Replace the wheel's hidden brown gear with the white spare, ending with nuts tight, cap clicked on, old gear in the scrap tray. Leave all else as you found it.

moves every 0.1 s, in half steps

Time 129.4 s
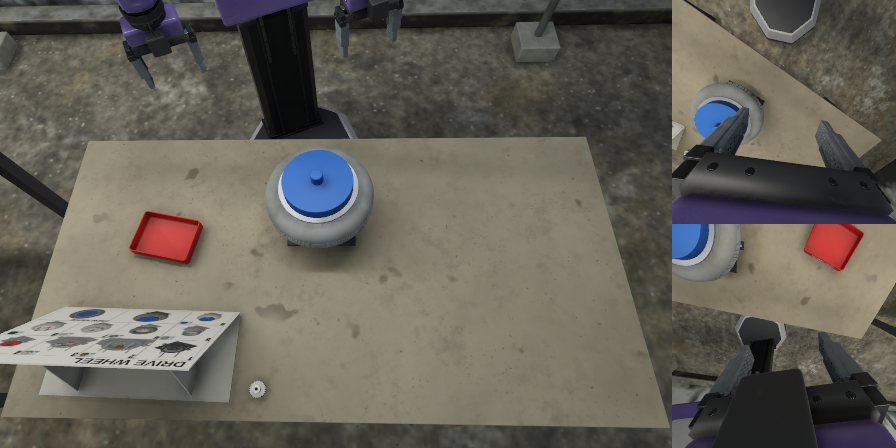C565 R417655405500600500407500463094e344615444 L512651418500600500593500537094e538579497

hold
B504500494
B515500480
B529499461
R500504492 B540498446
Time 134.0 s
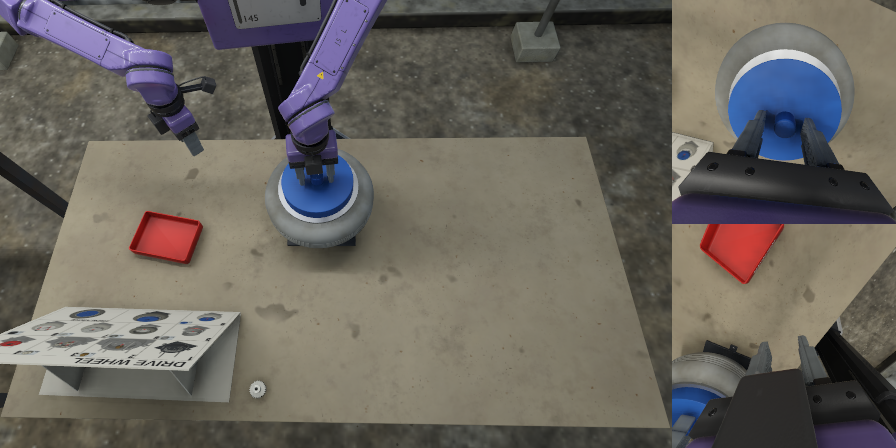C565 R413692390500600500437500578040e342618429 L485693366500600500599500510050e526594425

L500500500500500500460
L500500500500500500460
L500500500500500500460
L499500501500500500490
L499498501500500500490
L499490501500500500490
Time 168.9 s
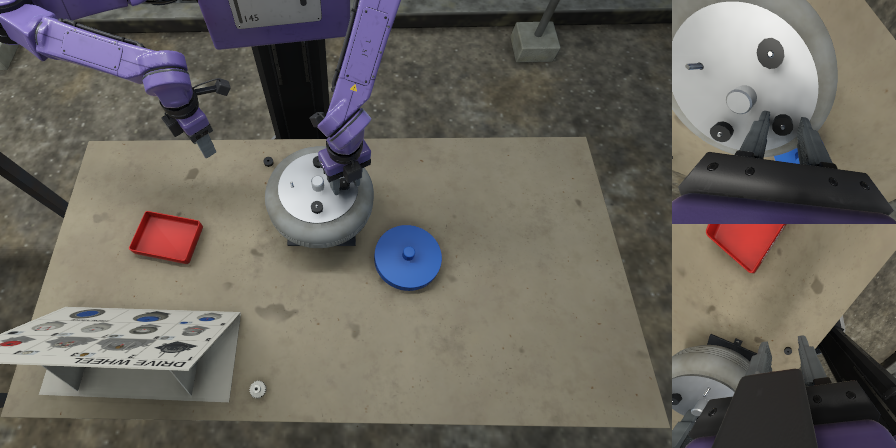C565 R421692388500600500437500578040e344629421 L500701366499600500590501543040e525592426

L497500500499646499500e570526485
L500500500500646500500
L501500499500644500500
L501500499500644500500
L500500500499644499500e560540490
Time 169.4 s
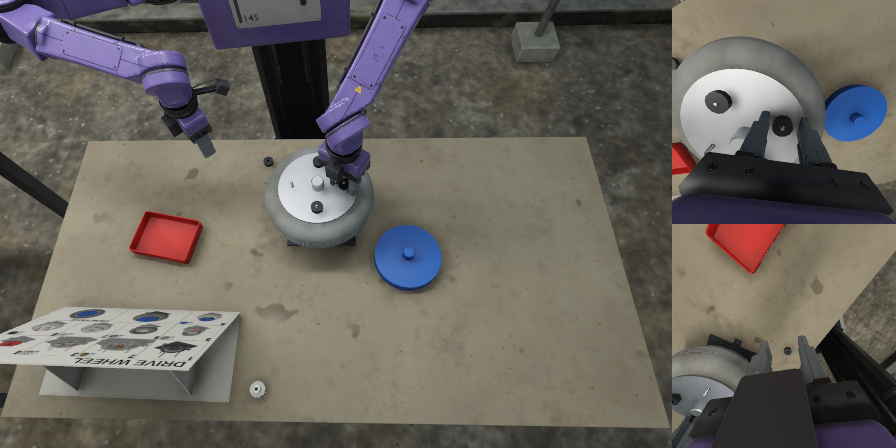C565 R421692388500600500437500578040e344629421 L500701366500600500578500437040e539598423

L499500501499644499500
L500500500500644500500
L501500499500644500500
L501500499500644500500e551548492
L500500500500644500500
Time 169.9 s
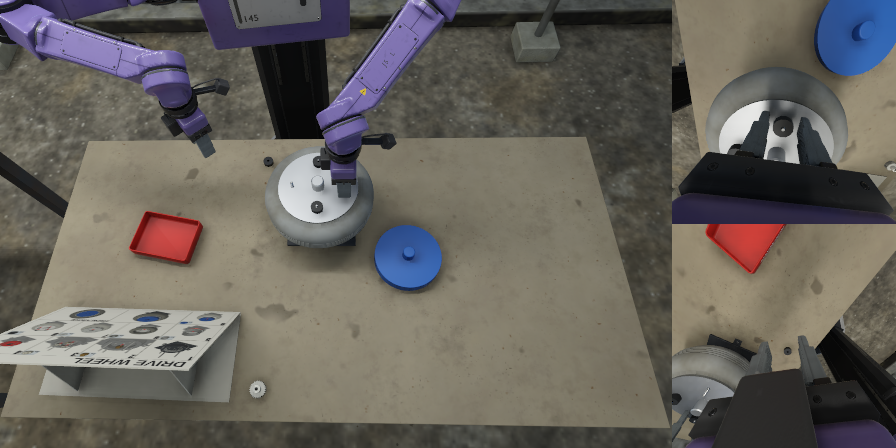C565 R420692388500600500437500578040e344629421 L500701366500600500488500401040e550607421

L500500500500644500500
L500500500500646500500
L500500500499646501500e535546497
L501500501499646501500
L501500501500644500500e531552496
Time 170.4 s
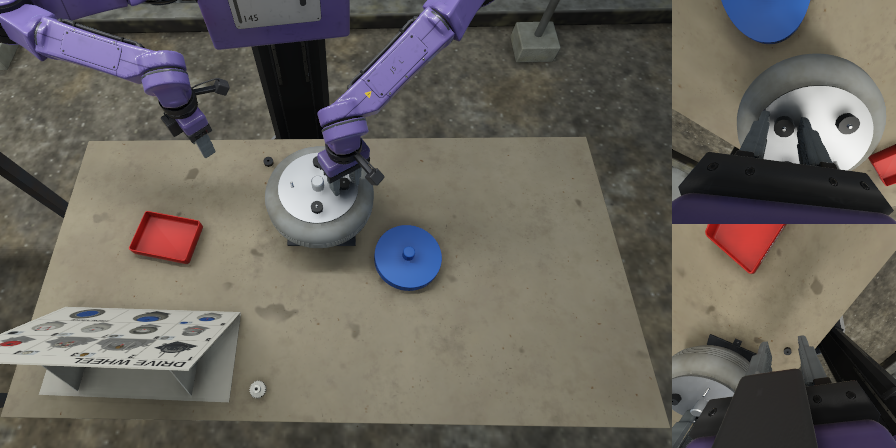C565 R420692388500600500437500578040e344629421 L500701366500600500409500458040e557616420

L500500500499644499500
L500500500499644499500
L500500500500630500460
L500500500500554500500
L500500500500464500500e497494500
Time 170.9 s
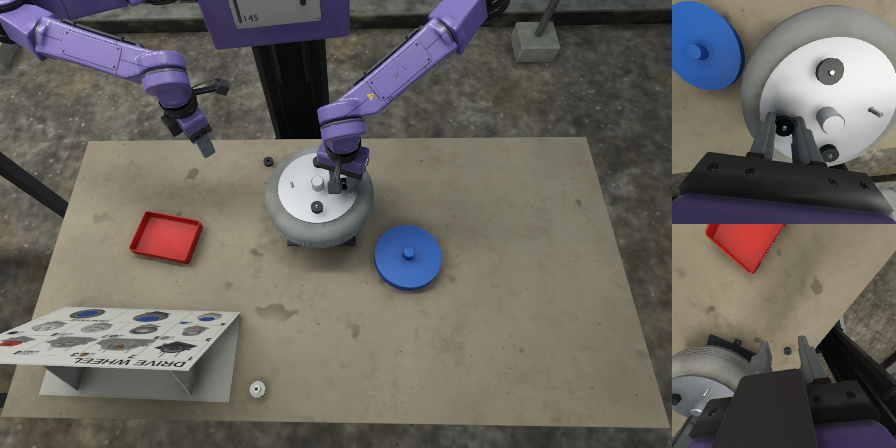C565 R420692388500600500437500578040e344629421 L499701366500600500406500534025e561624419

L503500500500394500500
L503500500500362500500
L503500500500350500500
L503500500500348500500e475454504
L503500500500348500500
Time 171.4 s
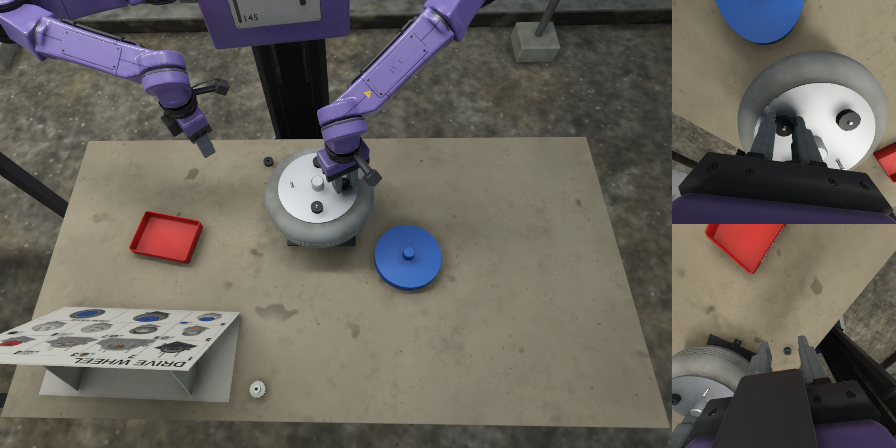C565 R420692388500600500437500578040e344629421 L499701366500600500417500444025e557616420

L503500500500348500500
L503500500500348500500e465454506
L503500500500350500500
L503500500500350500500
L503502500500350500500
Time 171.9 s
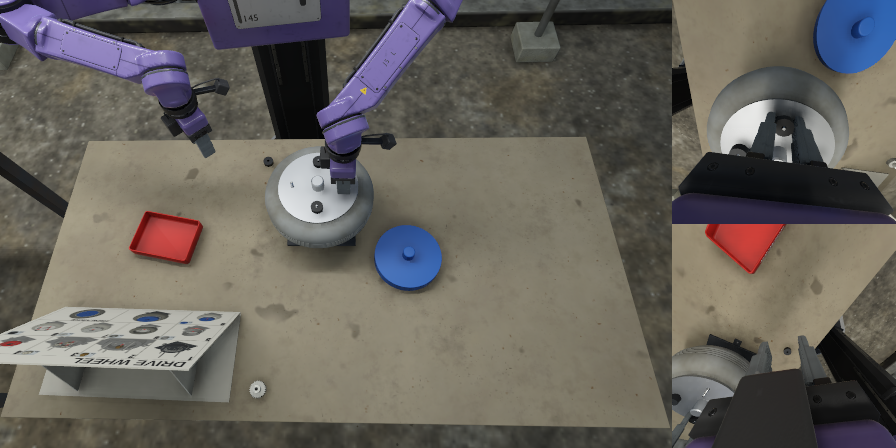C565 R420692388500600500437500578040e344629421 L499701366499600500507500400025e551607421

L503502500501350499500e448454507
L503502500501350499500
L503502500501350499500
L503502500500350500500
L503502500500350500500e435466512
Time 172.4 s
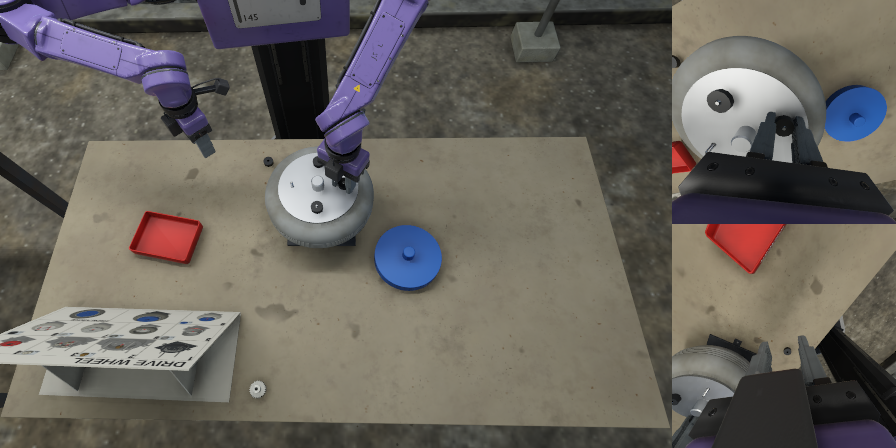C565 R420692388500600500437500578040e344629421 L499701366500600500590500456025e539598423

L503502500500350500500
L503502500500350500500
L503502500500350500500
L503502500500352500500
L503502500500350500500e430486512
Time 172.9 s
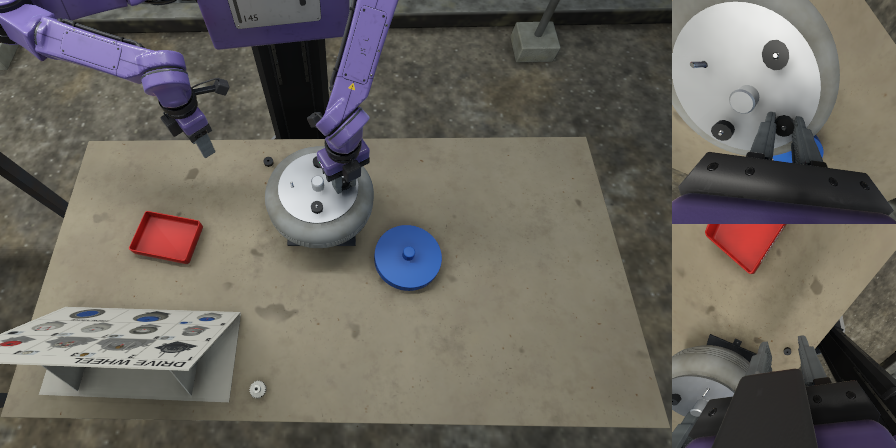C565 R420692388500600500437500578040e344629421 L499701366500600500583501555025e525592426

L503502500500350500500
L503502500500358500500
L503502500500398500500
L503502500501442499500
hold
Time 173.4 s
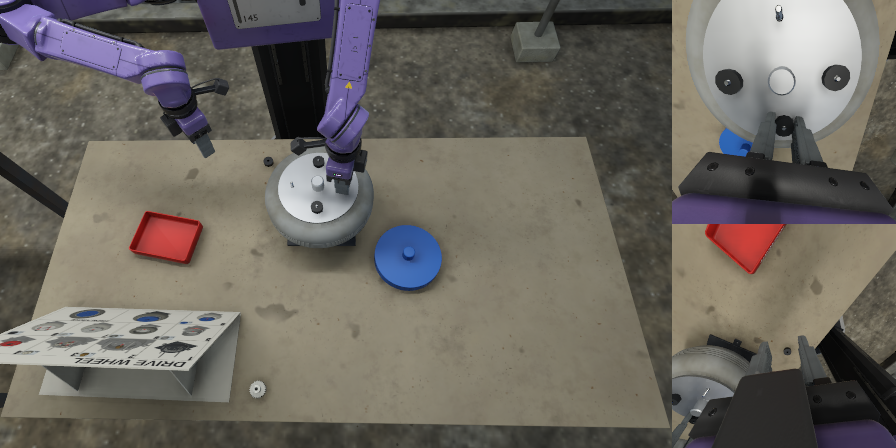C565 R420692388500600500437500578040e344629421 L499701366499600499524501597025e514590428

hold
hold
hold
L503502500500546500515
L503502500500590500500
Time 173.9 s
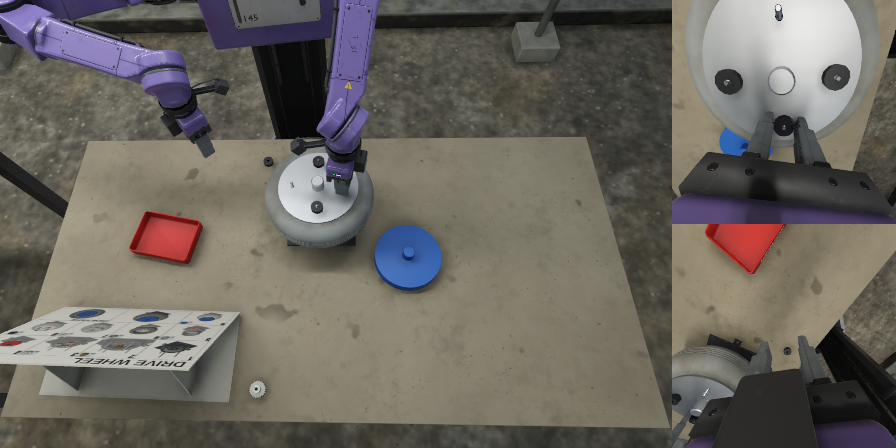C565 R420692388500600500437500578040e344629421 L500701366500600500530500595040e514591428

L501502499500626500500
L500500500500638500500e567510485
L500498500500642500500
L499500501500642500500
L500500500500642500500
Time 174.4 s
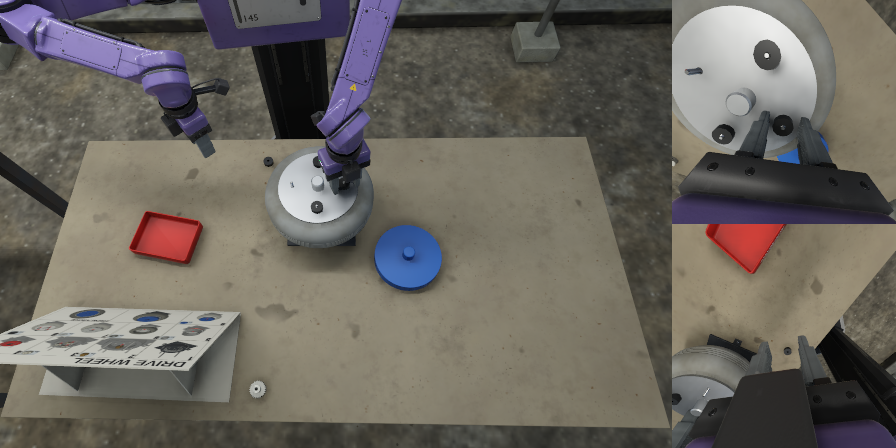C565 R420692388500600500437500578040e344629421 L500701366500600500596500530040e527592426

L500500500500640500500e569526486
L500500500499640499500
L500500500499640499500
L500500500500640500500e563538490
L500500500500642500500
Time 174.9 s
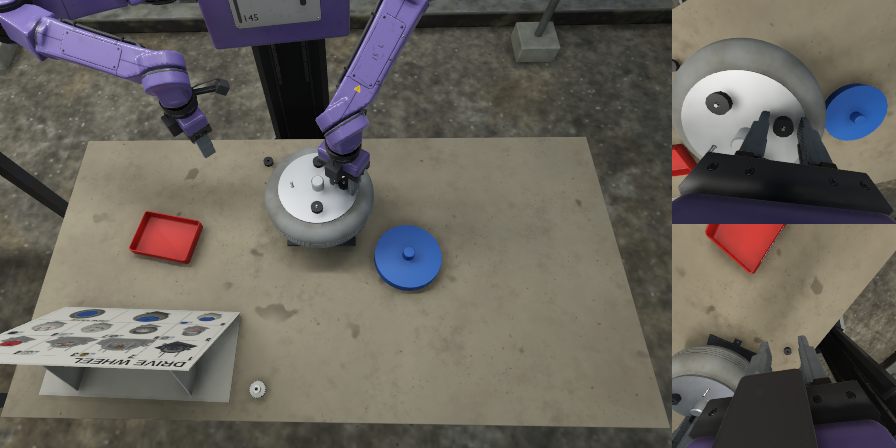C565 R420692388500600500437500578040e344629421 L500701366500600500583500445040e539598423

L500500500500642500500
L500500500500642500500
L500500500500640500500e551544492
L500500500500640500500
L500500500500640500500
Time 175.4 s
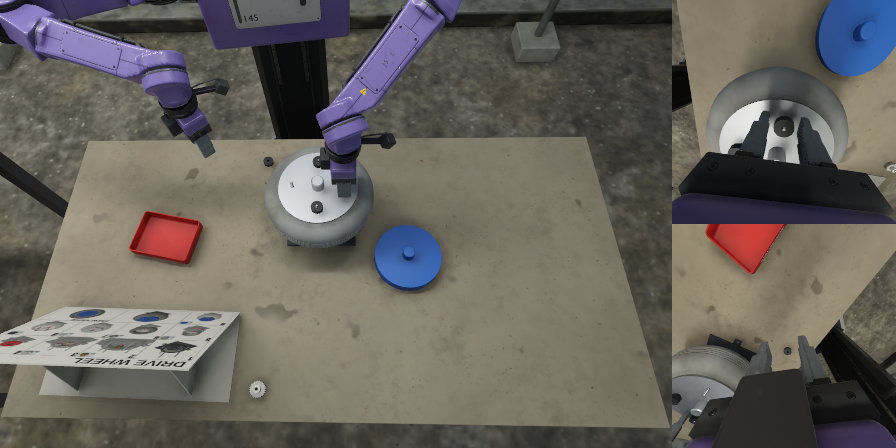C565 R420692388500600500437500578040e344629421 L500701366500600500489500401040e550607421

L501500499499640501500e541548494
L500500500499642501500
L500500500499642501500
L500500500499642499500e531548496
L500500500499640499500
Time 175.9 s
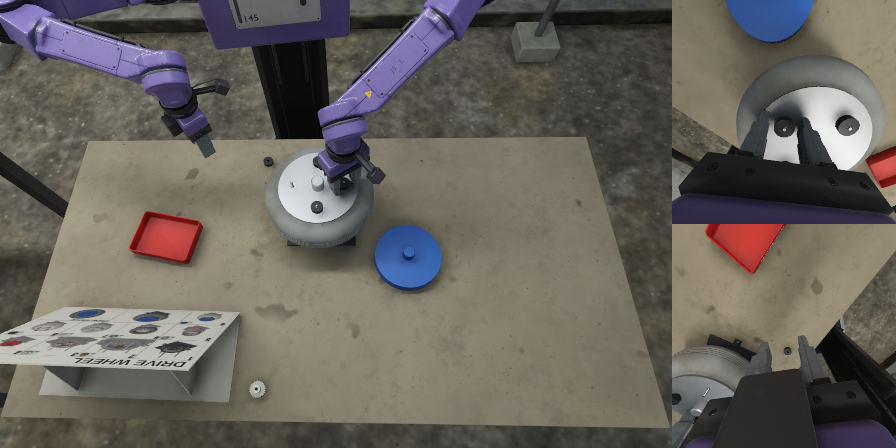C565 R420692388500600500437500578040e344629421 L499701366500600500411500455040e557616420

L500500500499640499500
L500500500500640500500
L500500500500642500500e518542498
L500500500500626500460
L500500500500552500500
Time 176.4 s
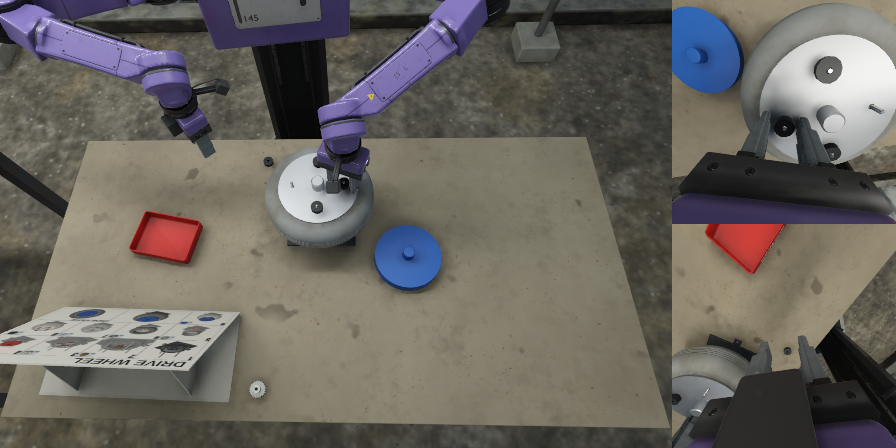C565 R420692388500600500437500578040e344629421 L499701366500600500408500539038e561625419

L501500501500464500500e499492501
L503500500500394500500
L503500500500362500500
L503500500500352500500e480456504
L503500500500348500500
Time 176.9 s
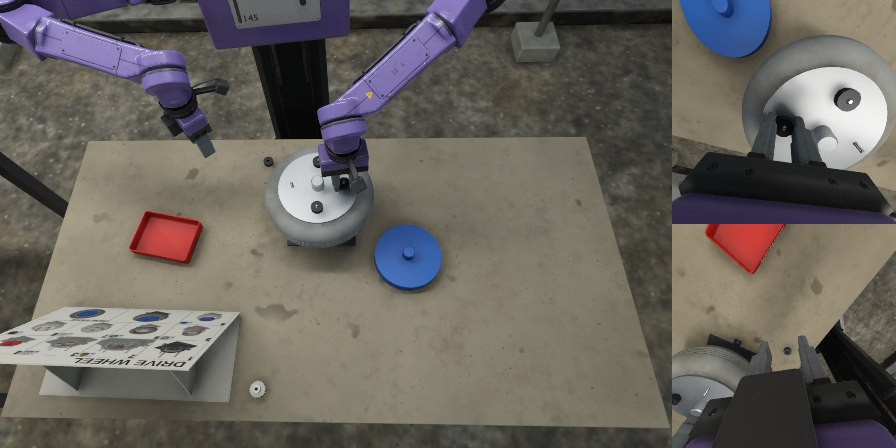C565 R420692388500600500437500578040e344629421 L499701366500600500401500487024e559620419

L503500500500348500500
L503500500500348500500e472454504
L503500500500348500500
L503500500500350500500
L503500500500350500500e461454508
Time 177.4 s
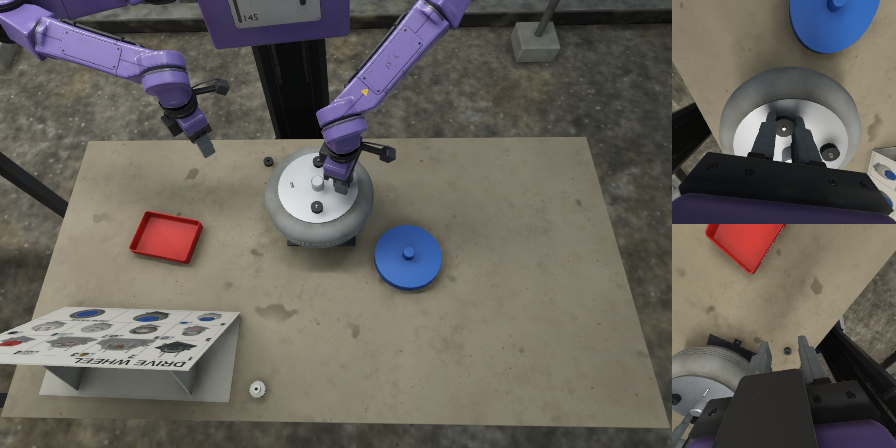C565 R420692388500600500437500578040e344629421 L499701366500600500472500404024e553610420

L503500500500350500500
L503500500500350500500
L503500500500350500500
L503500500500350500500e444456509
L503502500501350499500
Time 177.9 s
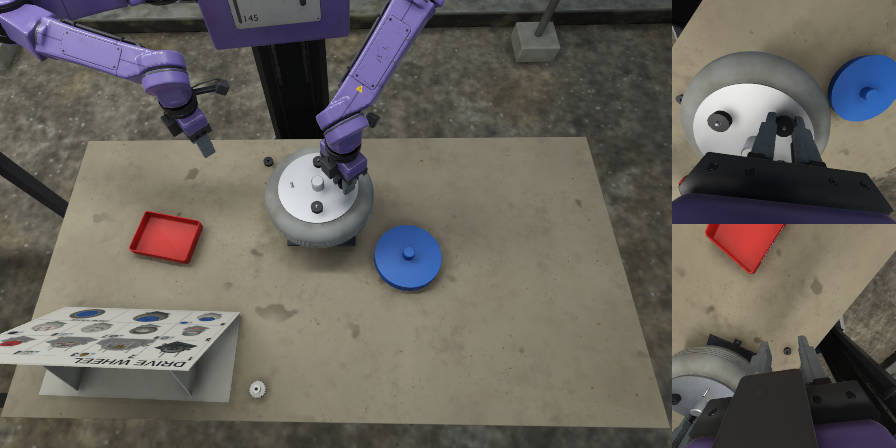C565 R420692388500600500437500578040e344629421 L499701366500600499561500421024e544601422

L503502500501350501500
L503502500501350501500
L503502500501350501500e433470512
L503502500501350499500
L503502500501350499500
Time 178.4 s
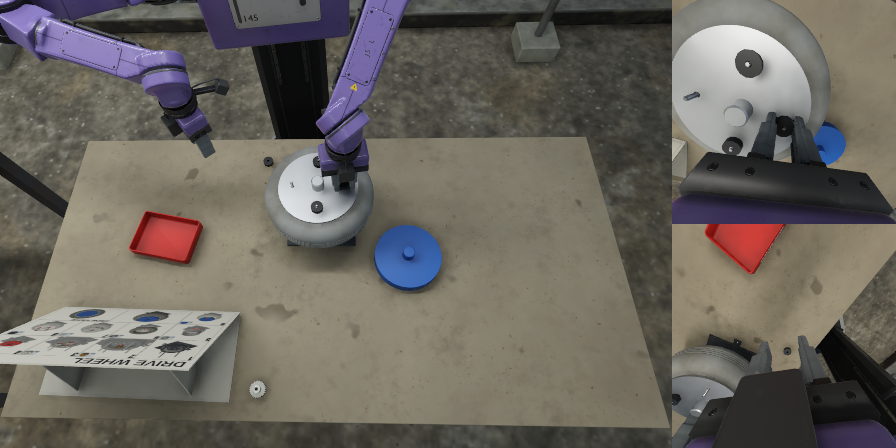C565 R420692388500600500437500578040e344629421 L499701366499600500599501514024e531594425

L503502500501352499500e430482512
L503502500500352500500
L503502500500352500500
L503502500500350500500
L503502500500358500500
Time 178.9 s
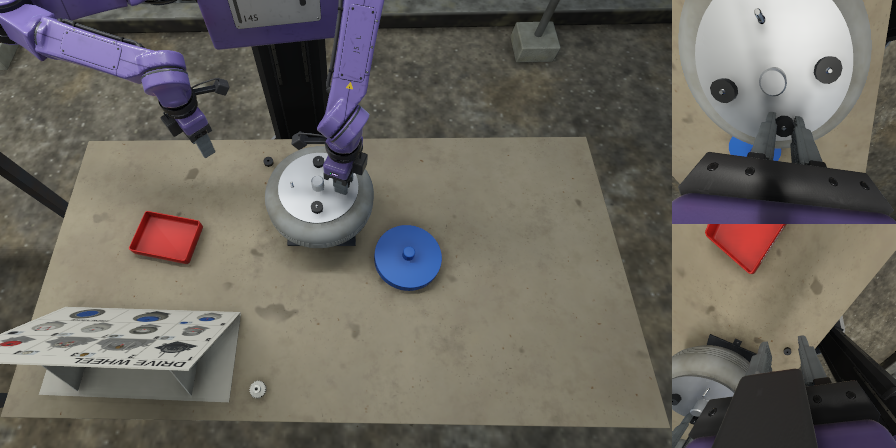C565 R420692388500600500437500578040e344629421 L499701366499600500538501592024e517591428

L503502500501396499500
hold
hold
hold
hold
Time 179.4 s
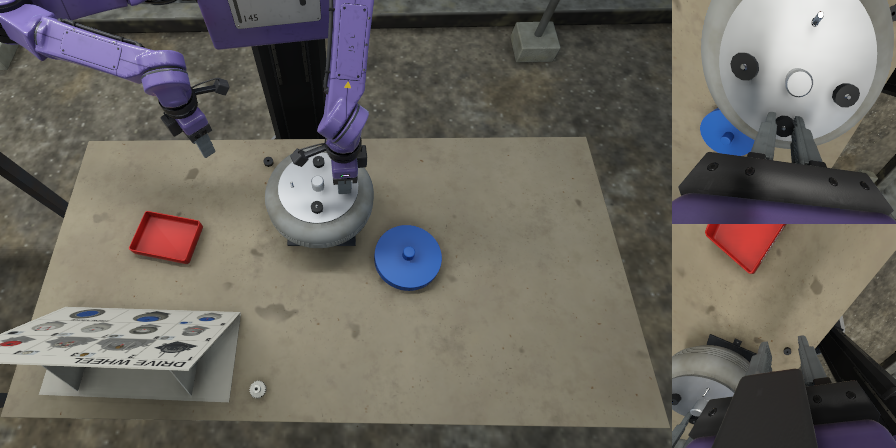C565 R420692388500600500437500578040e344629421 L499701366499600500493500600024e510591429

hold
L503502500500546500516
L503502500500594500500e548502489
L501502499500632500500
L500500500500646500500
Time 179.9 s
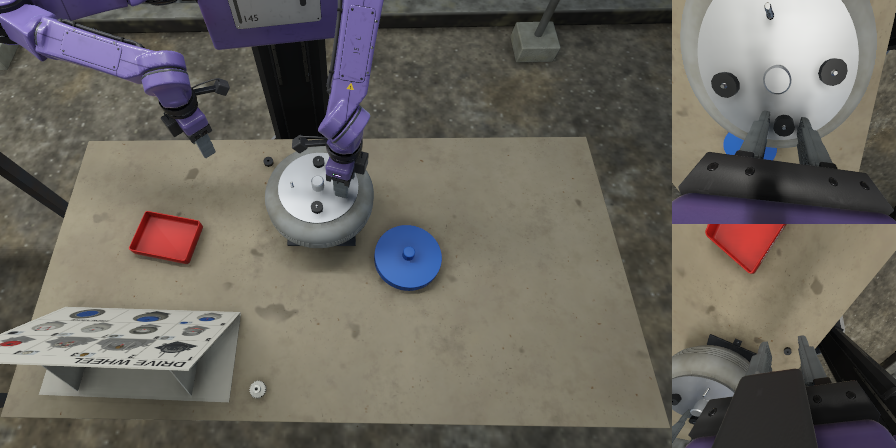C565 R420692388500600500437500578040e344629421 L500701366499600500541500591040e516591428

L500498500499648499500
L499498501499648499500e572514486
L499500501499648499500
L500500500500650500500
L501500499500650500500
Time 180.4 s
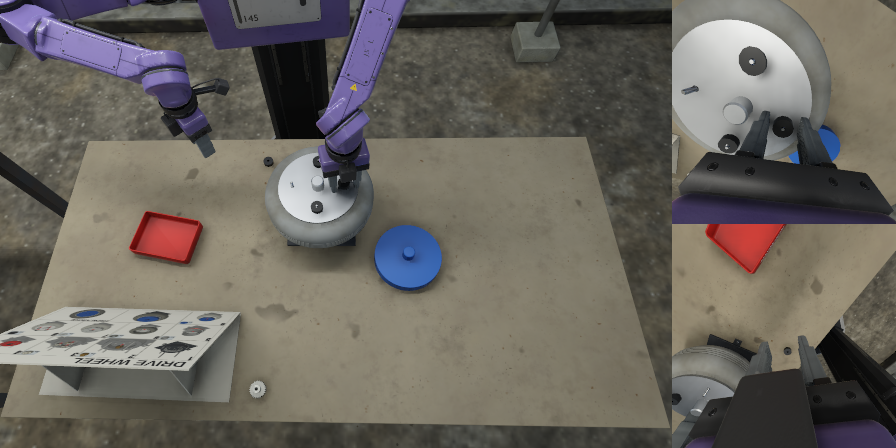C565 R420692388500600500437500578040e344629421 L500701366500600500599500511040e530594425

L501500499500648500500e570534485
L500500500500648500500
L500500500499648499500
L500500500499648499500e562542488
L500500500500648500500
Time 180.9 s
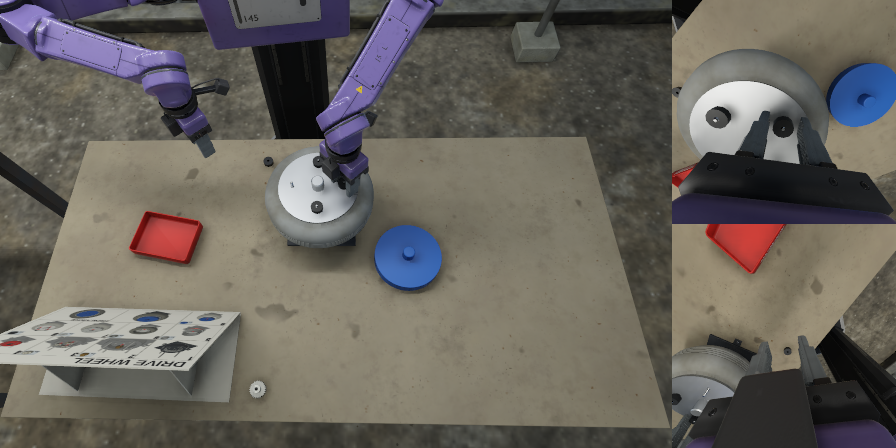C565 R420692388500600500437500578040e344629421 L500701366500600500567500426040e543601423

L500500500500648500500
L501500499500648500500
L500500500500650500500e546548493
L500500500500650500500
L500500500500650500500
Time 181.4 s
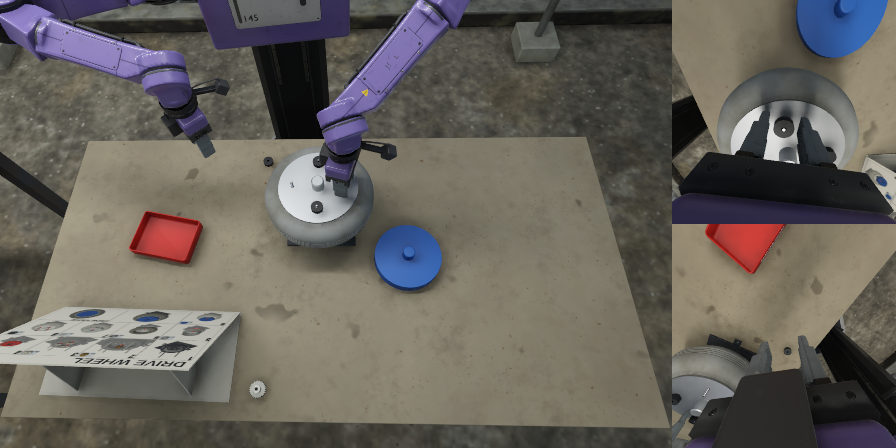C565 R420692388500600500437500578040e344629421 L500701366500600500460500408040e553610420

L500500500499648501500e537550495
L500500500499648501500
L500500500499648501500
L500500500499650499500e525548496
L500500500499650499500
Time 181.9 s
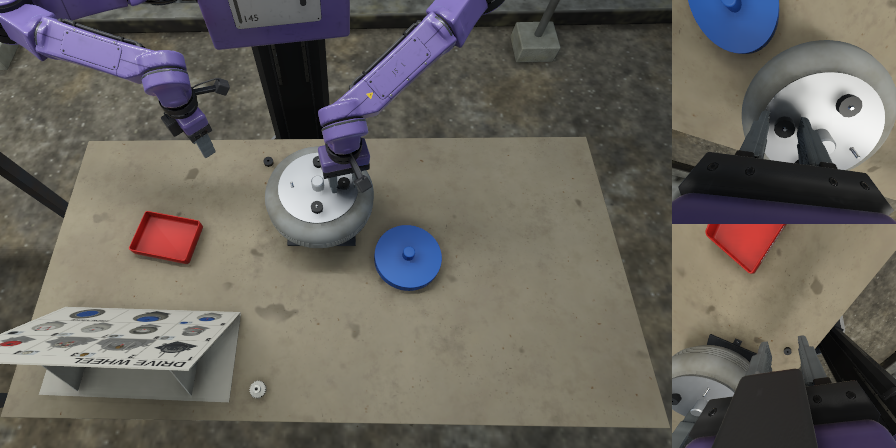C565 R420692388500600500437500578040e344629421 L500701366500600500402500478040e559620420

L500500500499648499500
L500500500500634500460
L500500500500556500500e508518500
L500500500500466500500
L503500500500394500500
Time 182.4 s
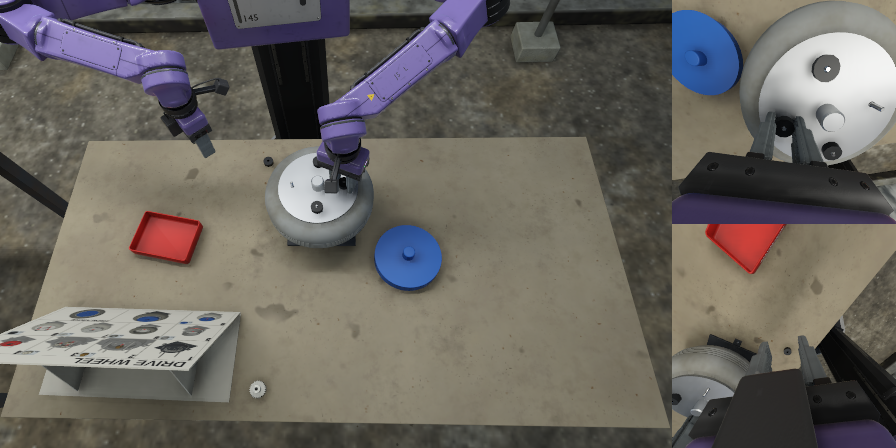C565 R420692388500600500437500578040e344629421 L499701366500600500406500535025e561625419

L503500500500362500500e486462504
L503500500500352500500
L503500500500350500500
L503500500500348500500e475454504
L503500500500348500500
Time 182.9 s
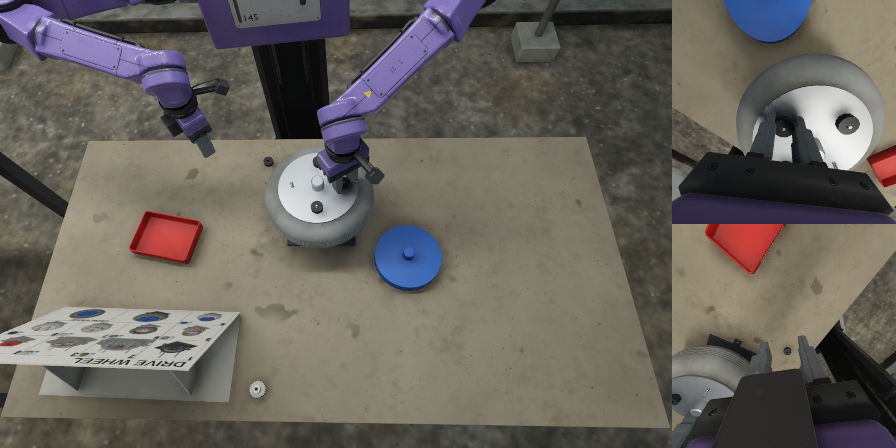C565 R420692388500600500437500578040e344629421 L499701366500600500421500439025e557617420

L503500500500348500500
L503500500500350500500e465452506
L503500500500350500500
L503500500500350500500
L503500500500350500500e452454508
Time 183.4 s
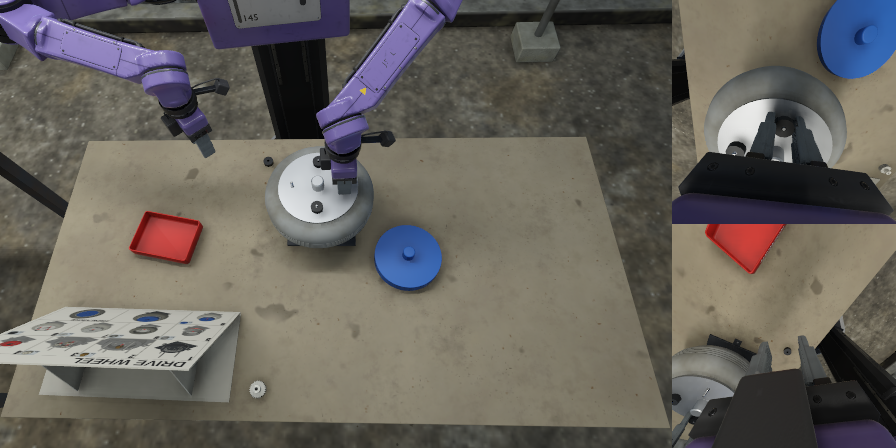C565 R420692388500600500437500578040e344629421 L499701366500600500514500401025e550607421

L503500500500350500500
L503500500500350500500
L503500500500350500500
L503500500501350501500e440462510
L503502500501350501500
